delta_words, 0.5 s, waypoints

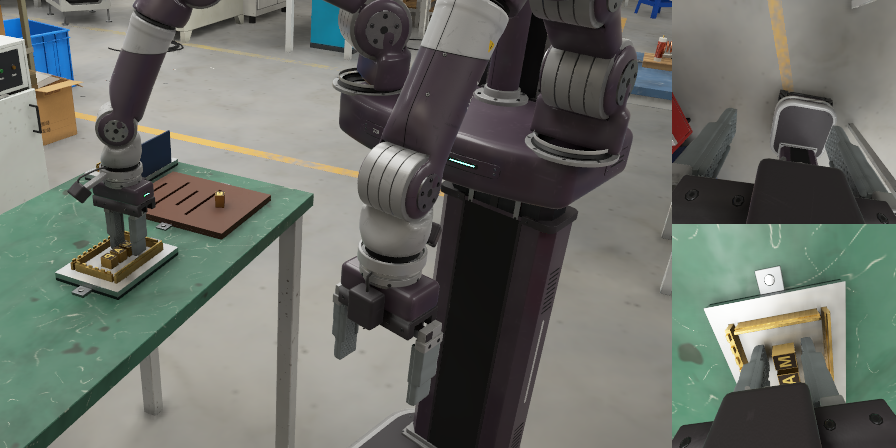R -336 625 1086, 0 100 0, 92 0 -40, 35. L 76 492 610, 0 100 0, -73 0 69, 94. Base. Camera 1459, 2 46 89, 100 -5 0

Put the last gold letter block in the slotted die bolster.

R right 9 up 76 away 2 tipaway 0 L right 0 tipaway 0 B500500500
